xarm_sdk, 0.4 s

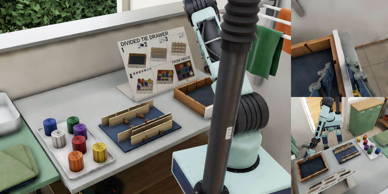R 523 -347 60, 18 -63 -76, -96 -28 0, 31. Base. Camera -555 484 816, 81 -29 -51, -33 -94 1
arm.set_servo_cartesian([523.4, -346.6, 59.9, 179.7, -40.7, -73.4])
arm.set_gripper_position(191)
base.move(0.0, 0.0, 0.0)

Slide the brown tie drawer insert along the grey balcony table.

arm.set_servo_cartesian([523.6, -346.4, 59.8, 179.7, -40.7, -73.4])
arm.set_gripper_position(69)
base.move(-0.2, -0.1, 0.0)
